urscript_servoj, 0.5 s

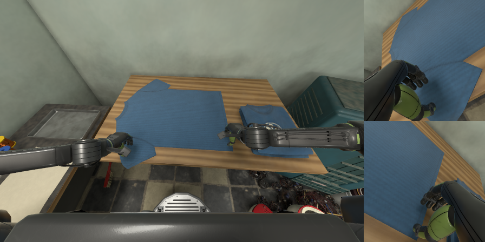R joints 92 61 -124 132 26 -64 97, 402 -230 65, 1 -1 -100, 100 -6 1, 42, tips 15 19 124, 21 75 125, 4 75 125, -12 76 122, -27 77 109. L joints 87 76 -122 139 -158 58 -97, 349 257 64, -1 0 -100, -100 7 1, 41, tips 15 -19 124, 21 -75 125, 4 -75 125, -12 -76 122, -27 -77 109. Torso joints 433. Base. Head 0 52. Camera 97 0 596, 62 0 -79, 0 -100 0
servoj([1.6113, 1.0627, -2.1697, 2.2979, 0.4625, -1.1248, 1.6914]) # right
rq_move(144) # right
set_thumb([0.015, 0.019, 0.124]) # right
set_index([0.021, 0.075, 0.125]) # right
set_middle([0.004, 0.075, 0.125]) # right
set_ring([-0.012, 0.076, 0.122]) # right
set_little([-0.027, 0.077, 0.109]) # right
servoj([1.5191, 1.3304, -2.1292, 2.4268, -2.7498, 1.0055, -1.6954]) # left
rq_move(146) # left
set_thumb([0.015, -0.019, 0.124]) # left
set_index([0.021, -0.075, 0.125]) # left
set_middle([0.004, -0.075, 0.125]) # left
set_ring([-0.012, -0.076, 0.122]) # left
set_little([-0.027, -0.077, 0.109]) # left
set_torso([0.433])
set_base([0.000, 0.000, 0.0000])
set_head([0.0013, 0.9015])

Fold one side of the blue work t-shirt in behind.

servoj([1.5443, 1.0434, -2.1737, 2.2591, 0.3932, -1.1058, 1.7275]) # right
set_thumb([0.015, 0.018, 0.124]) # right
set_index([0.021, 0.076, 0.125]) # right
servoj([1.4383, 1.2903, -2.1420, 2.3769, -2.8543, 0.9801, -1.6235]) # left
rq_move(145) # left
set_index([0.021, -0.076, 0.125]) # left
set_ring([-0.012, -0.075, 0.122]) # left
